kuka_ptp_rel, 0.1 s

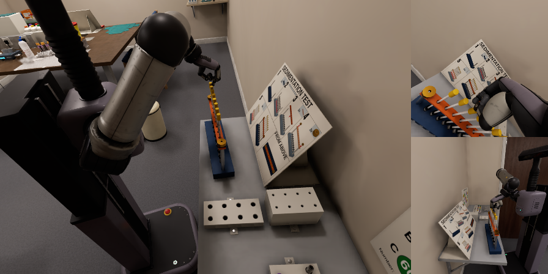R joints 141 5 73 104 -79 -80 107, 408 111 1076, 0 0 -100, 97 -26 0, 0, tips 18 37 67, 14 44 105, 5 37 63, -8 34 56. Torso joints 738. Base. Camera 235 -548 1437, 14 73 -67, 96 -27 -9

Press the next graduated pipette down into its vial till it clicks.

PTP_REL {A1 0.16, A2 0.66, A3 -0.33, A4 1.03, A5 -0.19, A6 0.34, A7 0.28}
SET_index({index_x 0.6, index_y -2.3, index_z -0.2})
